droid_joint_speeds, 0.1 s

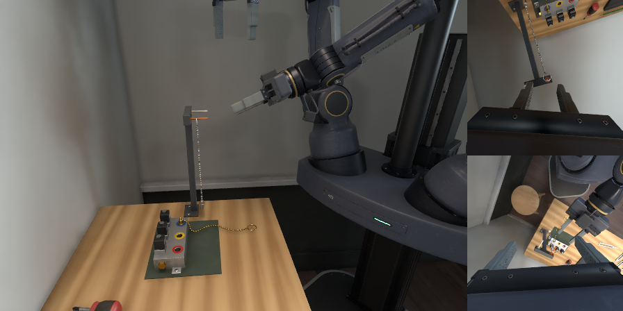R joints 29 -8 30 79 -17 107 -3, 316 -314 1259, 0 0 -100, 0 100 0, 110. L joints -90 41 -29 110 73 -23 -71, 369 -238 1101, 76 -51 -41, 64 69 34, 44. Torso joints 517. Camera 785 255 1277, -58 -70 -41, -77 63 0

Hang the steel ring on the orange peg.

done
